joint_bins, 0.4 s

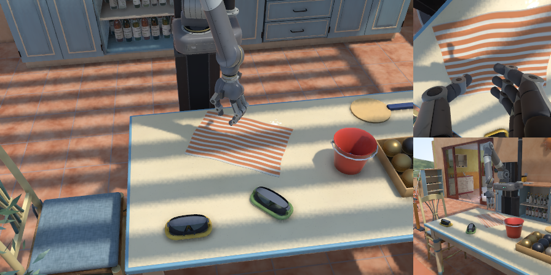R joints 13 32 28 135 -50 26 -6, 419 79 135, 0 -1 -100, 62 79 -1, 44, tips 0 -35 176, 30 33 178, 0 32 178, -30 32 178. Torso joints 829. Camera 1703 -139 1203, -73 7 -68, 12 99 -2

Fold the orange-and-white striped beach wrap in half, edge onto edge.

137 131 92 149 97 93 119 73 128 128 128 128 128 128 128 128 128 128 128 128 128
